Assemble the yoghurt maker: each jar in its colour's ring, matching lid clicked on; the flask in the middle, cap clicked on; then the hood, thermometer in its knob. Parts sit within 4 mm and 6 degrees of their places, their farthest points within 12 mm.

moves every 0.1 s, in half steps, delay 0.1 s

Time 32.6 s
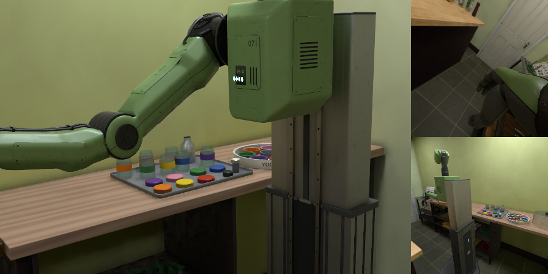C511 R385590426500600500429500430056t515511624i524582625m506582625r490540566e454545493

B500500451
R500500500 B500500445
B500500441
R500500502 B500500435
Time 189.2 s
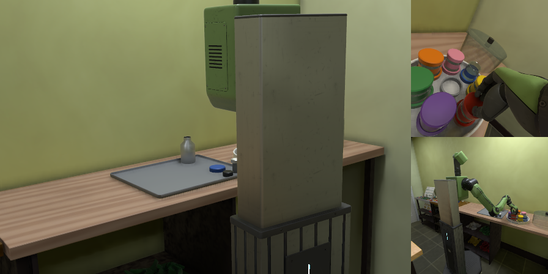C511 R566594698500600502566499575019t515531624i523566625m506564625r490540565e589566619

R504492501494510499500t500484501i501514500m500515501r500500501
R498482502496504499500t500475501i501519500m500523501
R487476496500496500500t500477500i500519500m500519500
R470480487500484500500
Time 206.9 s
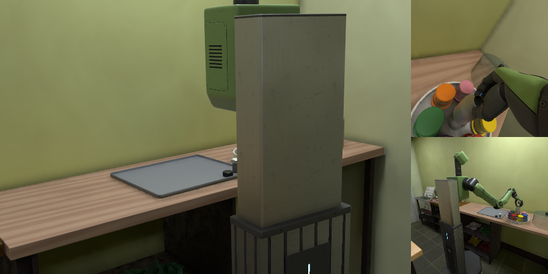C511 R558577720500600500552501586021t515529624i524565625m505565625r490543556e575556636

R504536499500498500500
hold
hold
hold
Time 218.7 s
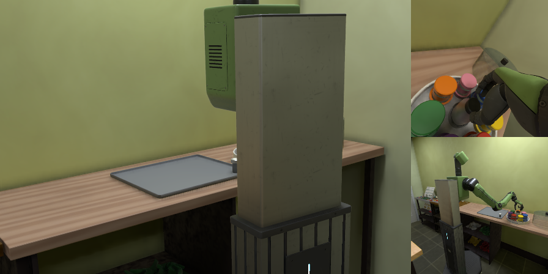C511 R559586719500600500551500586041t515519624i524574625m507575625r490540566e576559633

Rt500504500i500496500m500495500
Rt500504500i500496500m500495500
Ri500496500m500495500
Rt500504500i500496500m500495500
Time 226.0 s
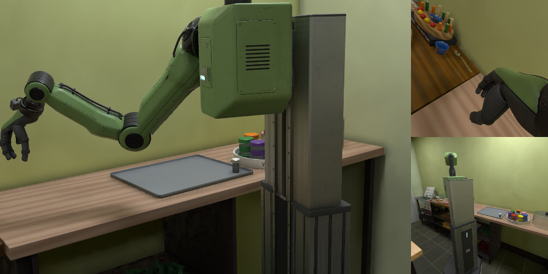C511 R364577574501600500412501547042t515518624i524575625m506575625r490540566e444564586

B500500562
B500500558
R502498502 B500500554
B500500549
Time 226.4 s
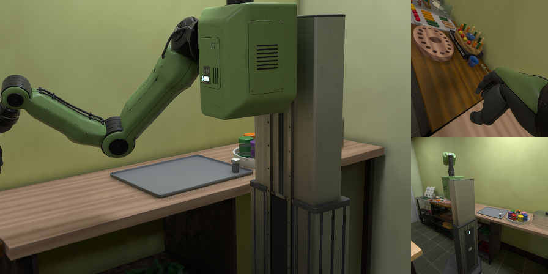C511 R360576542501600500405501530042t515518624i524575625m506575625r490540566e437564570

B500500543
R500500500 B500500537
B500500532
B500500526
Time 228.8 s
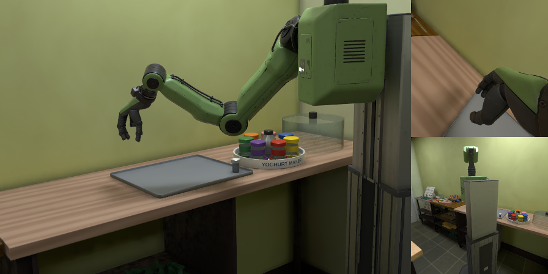C511 R451577650500600500427500569042t515518624i524575625m506575625r490540566e540564645

B433505431
B437505432
B442504437
B447504444
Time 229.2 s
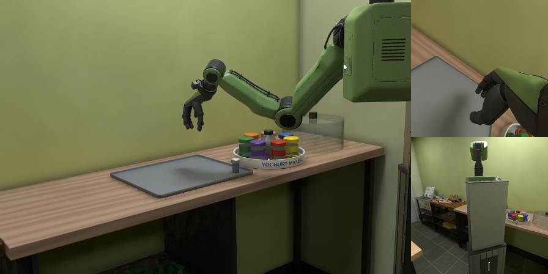C511 R495576678500600500442500581042t515518624i524575625m506575625r490540566e575564656

B453503450
B459503457
R496500498 B466502465
B474502473
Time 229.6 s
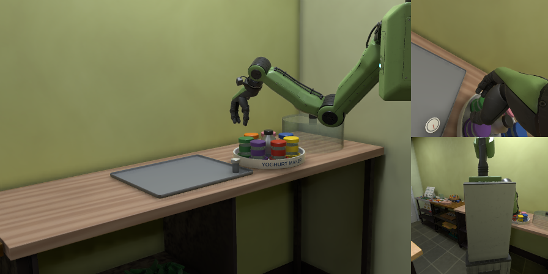C511 R535576695500600500456500590042t515518624i524575625m506575625r490540566e610564660

B481501483
R494502499 B490501492
hold
hold
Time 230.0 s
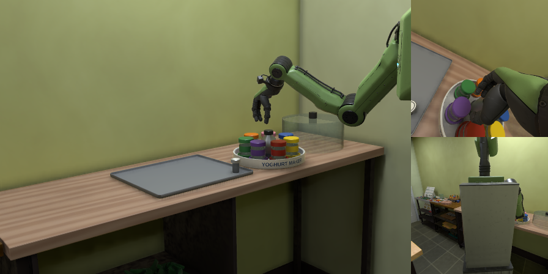C511 R552576699499600500461500592042t515518624i524575625m506575625r490540566e624564660

hold
hold
hold
hold
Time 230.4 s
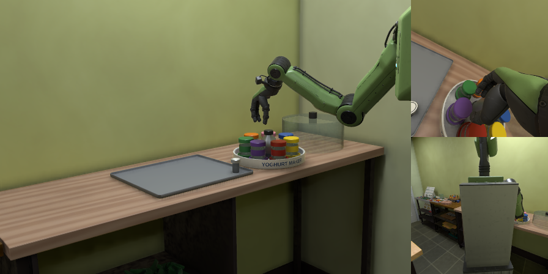C511 R550577699500600500461500592042t515518624i524575625m506575625r490540566e624564660

hold
hold
R506492508500506500500 B500500500
R517482517500512500500
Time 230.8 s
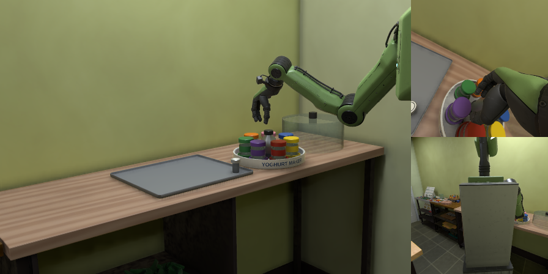C511 R551576699500600500461500592042t515518624i524575625m506575625r490540566e624564660

R530482535502522499500
R543488550502530499500
R549492558502536499500
R551494559499538498500
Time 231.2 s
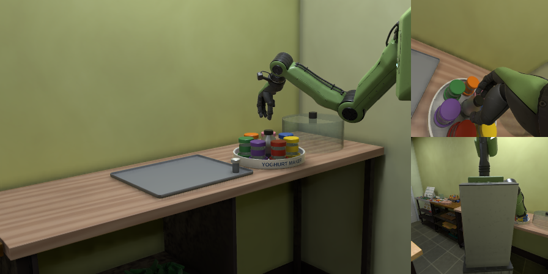C511 R558573708500600500479500598042t515518624i524575625m506575625r490540566e627559667

R551494559500538497500
R552494558502538499500
R552496558502538499500
R553496560502538499500
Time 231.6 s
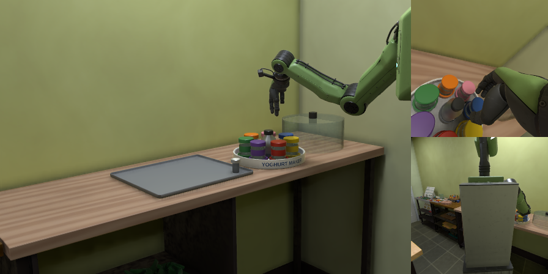C511 R568572719501600500504500600042t515518624i524575625m506575625r490540566e630556671

R555496561502538499500
R555498561500538497500
R557498564499538498500
R561496569500538500500
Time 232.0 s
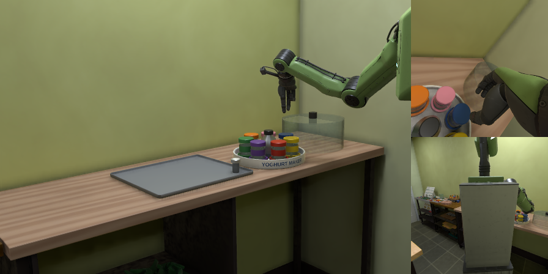C511 R579572732502600499532500595042t515518624i524575625m506575625r490540566e632550677

R566496575502536499500
R571496579500534500500
R572496583501528502500
R573498585501522502500
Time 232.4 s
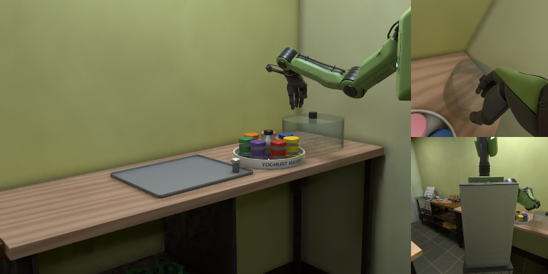C511 R593571748502600498557500582042t515518624i524575625m506575625r490540566e633541682

R575498583501512502500
R571500579504502502500
R558504566504496502500
R543508550504494502500
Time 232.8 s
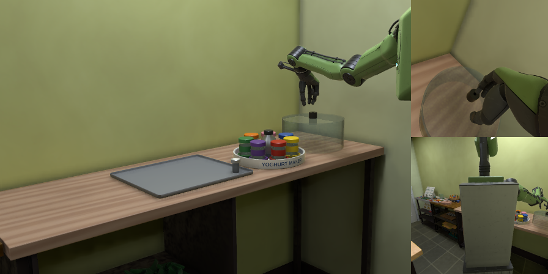C511 R609571767501600498565501576042t515518624i524575625m506575625r490540566e635532687

R521504526503494500500
R506500508
hold
R499500498
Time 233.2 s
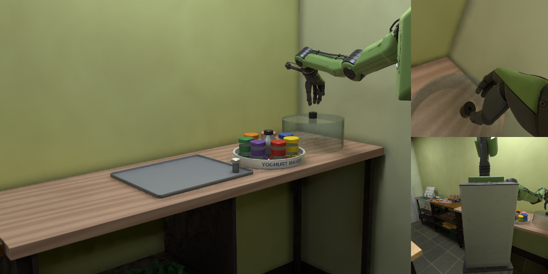C511 R615572773500600499563500578042t515518624i524575625m506575625r490540566e636528689

hold
hold
R497528497
R496556495
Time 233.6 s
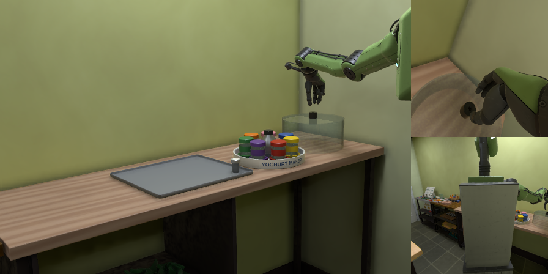C511 R614573774500600500562500578042t515518624i524575625m506575625r490540566e636529689

R497560497
R500544500500498500500
R500524500
hold
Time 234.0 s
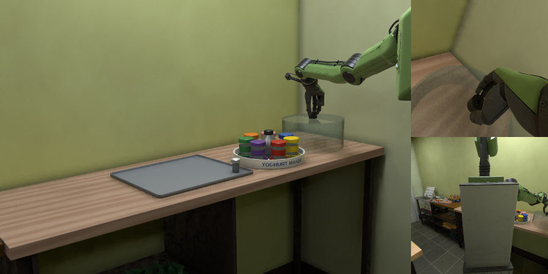C511 R614584773500600500562500579042t515518624i524575625m506575625r490540566e635532687

R499500498
hold
Rt500504500i500496500m500496500
Rt500505500
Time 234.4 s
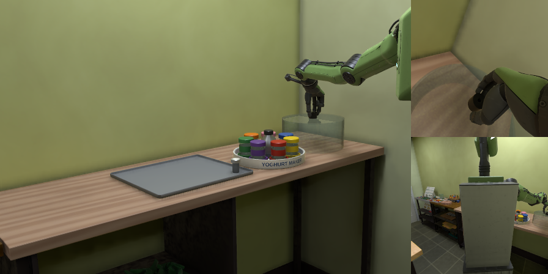C511 R614584773500600500562500579040t515519624i524574625m506574625r490540566e634532687

Rt500505500i500495500m500496500
Rt500504500i500495500m500496500
Rt500504500m500495500
Rt500504500i499500500m500498500
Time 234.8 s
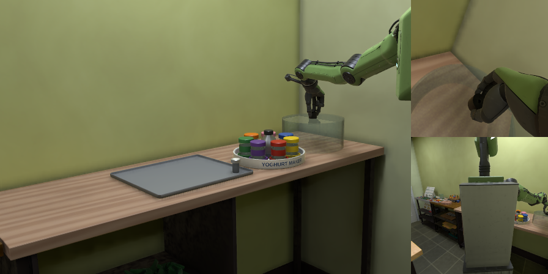C511 R614584773500600500562500579031t515524624i524569625m506570625r490540566e634532687

Rt500507498i499497499m500498499r500500499
Rt501515496i499493498m500495498r500500497
R500496500t502521493i499489497m500491496
R500480500t502520495m500490497r500500497
R499458498500502500500t502520495i499489498m499489497r500500497
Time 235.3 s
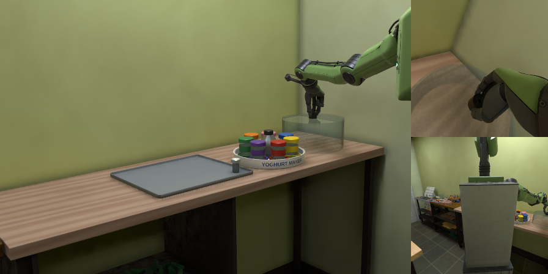C511 R614584773500600500562500579028t515526624i524569625m506569625r490540563e634532687

R495430494500504500500
R489410486r500500497
R481406479500500500500t501520494m500490496r500501497
R473416470499496498500
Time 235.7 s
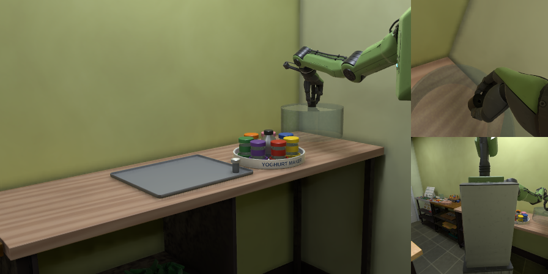C511 R612569771500600500563500578027t515526624i524568626m506569625r490540560e636529688

R464430462499492498500r500501497
R456440455499490498500
R446452446500486500500
R438462439500482500500r500501499
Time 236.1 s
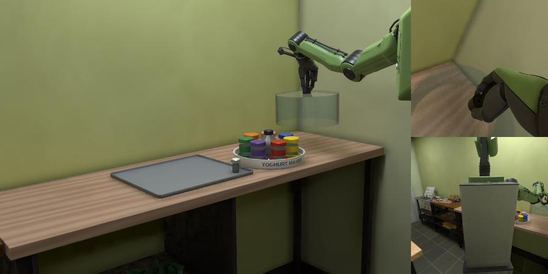C511 R602554762501600500557500582027t515526624i524568626m506569625r490542557e635530688

R433474433499478498500
R428482430498474501500
R425488427498470501500
R425494427500466500500
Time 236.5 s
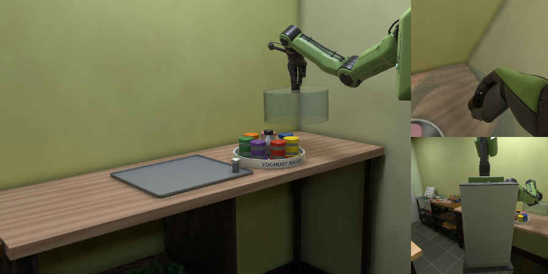C511 R587550747501600500540500592027t515526624i524568626m506569625r490543556e630535685

R427498428500464500500
R432500432498464501500
R433504433498464501500
R434508437498466501500
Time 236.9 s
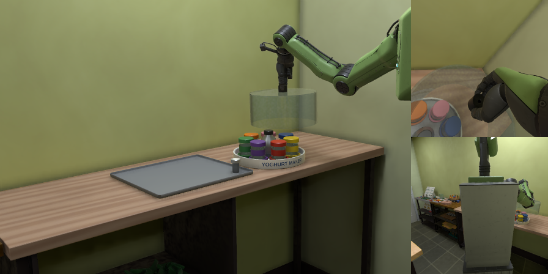C511 R574550734501600500518500598027t515526624i524568626m506569625r490543556e626540681

R438518442500468503500
R445526447501470502500
R461536462500480500500
R478536476498490501500
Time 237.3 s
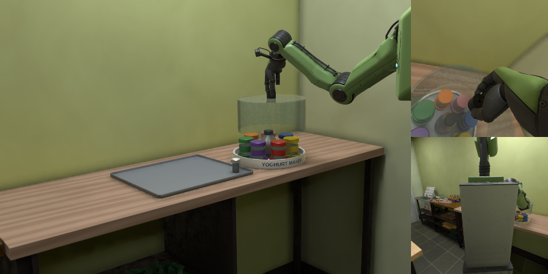C511 R561556721500600500493500600027t514526624i524568626m506569625r490543556e621548673

R490522490498496501500
R497506497
hold
hold
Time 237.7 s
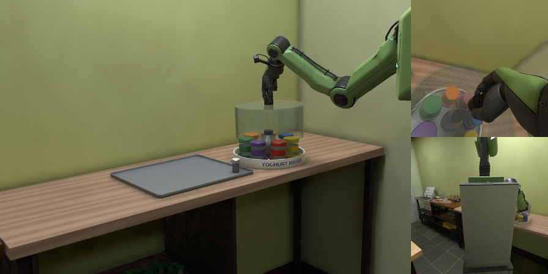C511 R560560720500600500492500600027t514526624i524568626m506569625r490543556e622550672

hold
R499512498498502501500
R500526497496506501500
R500536500494510499500
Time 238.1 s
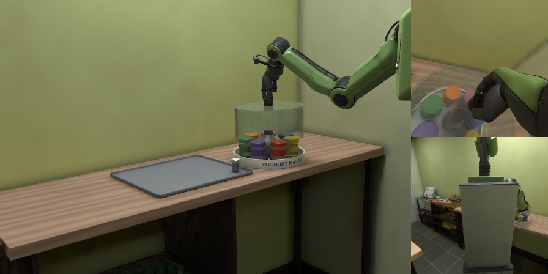C511 R560562720500600499493501600027t514526624i524568626m506569625r490543556e622550672

R500538503492512499500
R500540503494510499500t503520494i498490497r500501500
R500534503496506501500
R501528502
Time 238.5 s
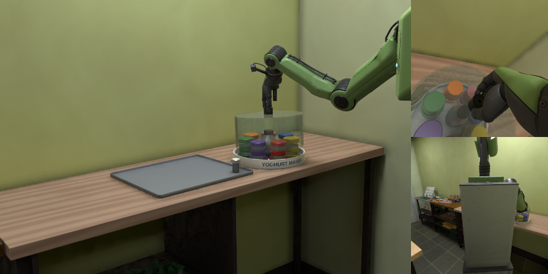C511 R560572720500600493501507600027t515526624i523568625m506569625r490543556e622552670

R501518502
R501512507500500500500
R500508513
R500510510
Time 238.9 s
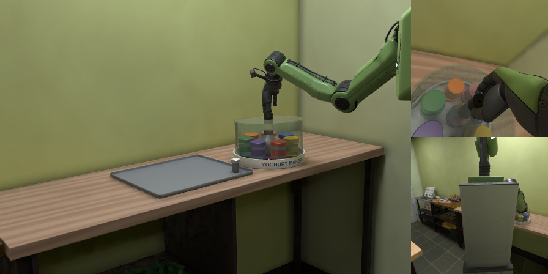C511 R560575721500600493501507600028t516526624i523568625m506569625r490543556e622553670

R500518500503496500500
R502522483508486501500
R503520472514476502500
R504512479510482500500
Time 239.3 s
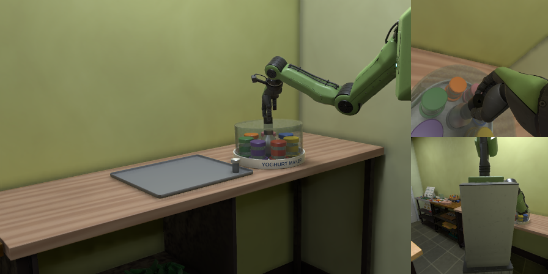C511 R560580720500600499491501600028t516526624i523568625m506569625r490543556e627557668

R501502492503494500500
hold
hold
Rt500515496i499492498m500493498
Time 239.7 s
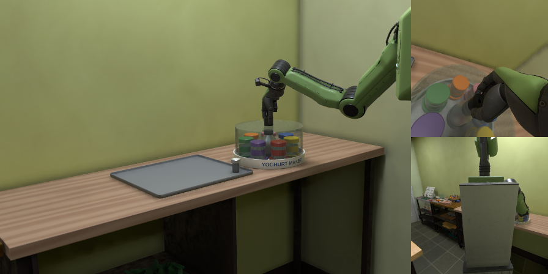C511 R560581719500600500489500599027t516526624i523568625m506569625r490543556e628558668

Rt500505499i500497499m500497499
Rt500499500i500501500m500501500
R499494498t500498500i500502500m500502500
R499472498t500497500i500503500m500503500
R496448495t500496500i500504500m500504500
R493436488500498500500t500494500i500505500m500505500r500498504
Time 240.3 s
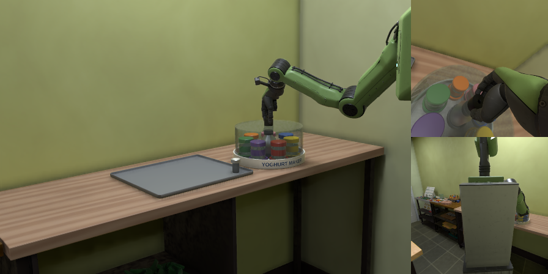C511 R560578719500600500489500599033t515524624i524571625m506572626r490543556e627558668

R487442480499492498500m500503500r500497506
R477470472499484498500r500497507
R471498464500480500500r500499505
R461518452500472500500r500500504
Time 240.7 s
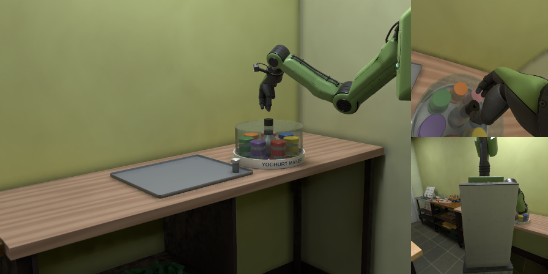C511 R556568714500600500481500598043t515518624i524576625m506576626r490540562e622556668

R452528444500466500500
R447532437500464500500
R447532435500464500500
R446532433500464500500
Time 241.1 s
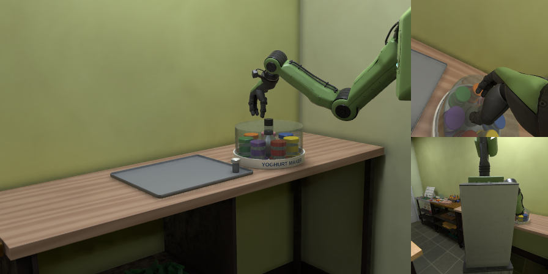C511 R546573702500600500457500590043t515518624i524576625m506576626r490540565e618561659

R443534433500464500500
R443538433500464500500r500500501
R442544431500464500500
R446556433500466500500
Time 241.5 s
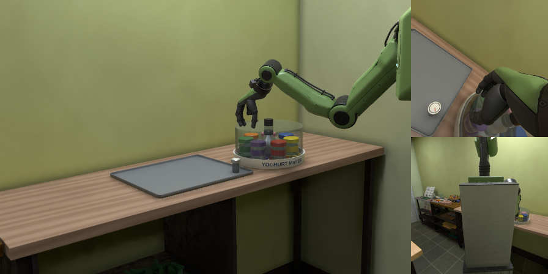C511 R536580690500600500437500578043t515518624i524576625m506576626r490540566e615565652

R451564439500470500500
R466564458500478500500
R481554477501488502500
R492532491
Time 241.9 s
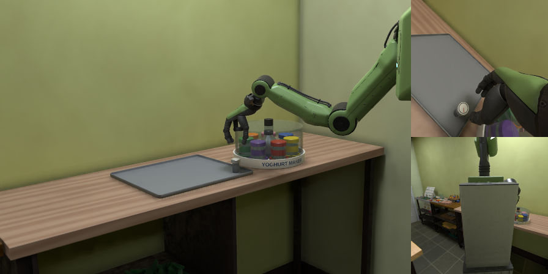C511 R526593678501600500421501562043t515518624i524576625m506576626r490540566e612568642

hold
R500500497500500500500
hold
R500504500
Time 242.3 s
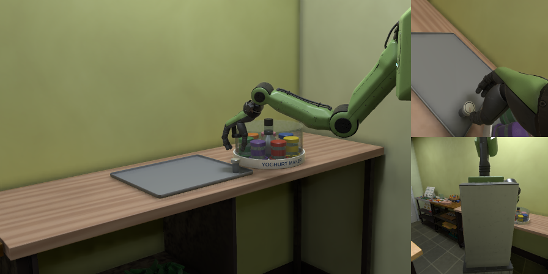C511 R525597676500600500420500560043t515518624i524576625m506576626r490540566e612569641

R500526500500498500500
R500548497
R500550497500498500500
R500538500
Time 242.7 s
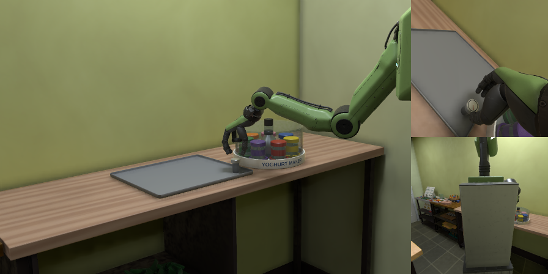C511 R525602676500600500419500559043t515518624i524576625m506576626r490540566e613570640

R500522500
hold
hold
hold
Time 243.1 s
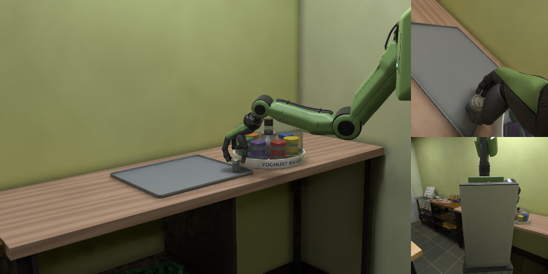C511 R525607676500600500419500559043t515518624i524576625m506576626r490540566e614571639

Rt500505500i500495500m500495500
hold
Ri500495500m500495500
Rt500504500i500495500m500495500
Rt500504500i500495500m500495500
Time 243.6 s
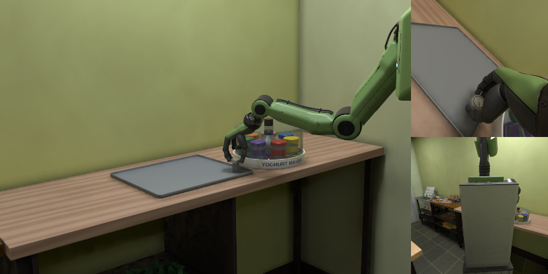C511 R525607676500600500419500559033t515523624i524571625m506571626r490540566e614571639

Ri500495500m500494500
Rt500503499i500498499m500498499
R502500499500500500500t500509498i499496499m500497498r500500498
Rt501515496i499494498m500495497r500500497
Rm500494498
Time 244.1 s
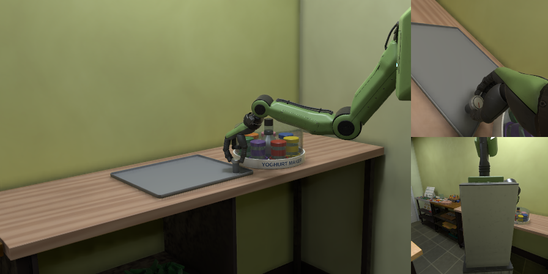C511 R525607676500600500419500559030t515524624i524568625m506568625r490540566e614571639

R500490500t501514497i499492498m500493498r500500497
R500470500r500500497
R498444501500502500500
R500420500500504500500r500500497
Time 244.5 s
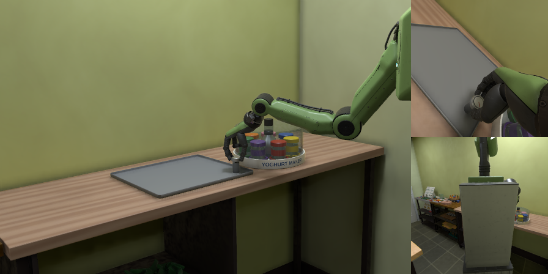C511 R525605676500600500419500559028t515525624i524568625m506568625r490541562e614571640

R501402502500506500500
R504396505500506500500r500501497
R508398509500508500500
R514408517499510498500
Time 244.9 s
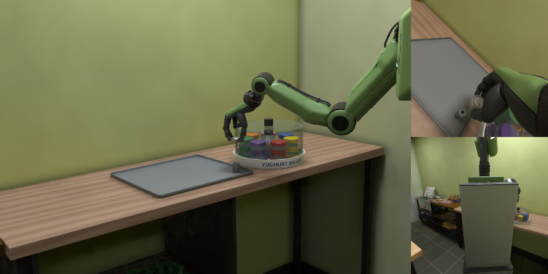C511 R526585677500600500421500562028t515525624i524568625m506568625r490541559e610567643

R525420531499516498500r500501498
R538436547500524500500
R549444561500530500500
R554444570500534500500
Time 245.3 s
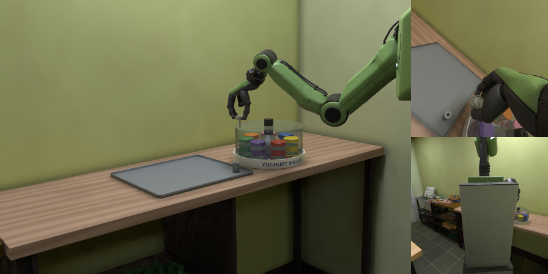C511 R531568683500600500430500571028t515525624i524568625m506568625r490542556e607561650

R554440570500536500500
R556440570500536500500
R556440570502534499500
R558440572502534499500
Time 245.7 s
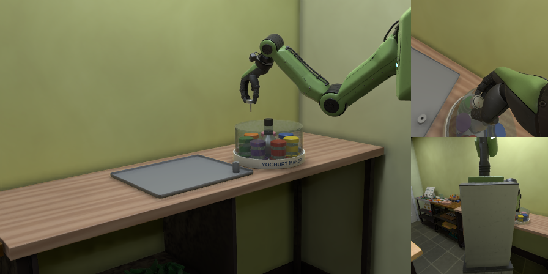C511 R542555698500600500451500587028t515525624i524568625m506568625r490542556e610554661

R557444567502532499500
R553446563503526500500
R543460550504520499500
R532482536503514500500
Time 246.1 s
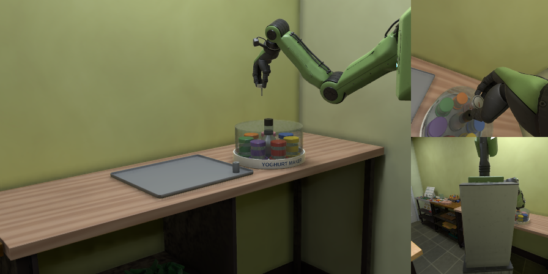C511 R554543712500600501472499596028t515525624i524568625m506568625r490542556e613544671

R520514525500514500500
R514544517497518500500
R510572512497516500500
R508590509500514500500
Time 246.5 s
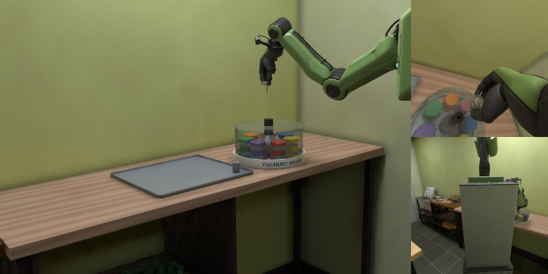C511 R559545718500600501484499599028t515525624i524568625m506568625r490542556e616544674

R504590505500510500500
R501576502
R500550500500502500500
hold
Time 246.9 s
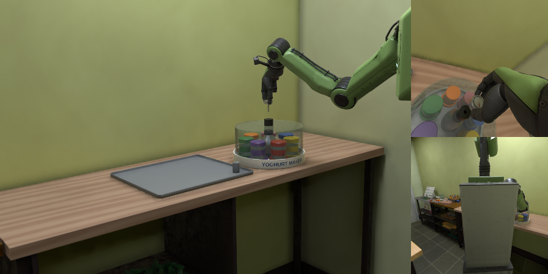C511 R560563720500600500491500600028t515525624i524568625m506568625r490542556e622551672

R500504497
hold
hold
R499508498499500498500
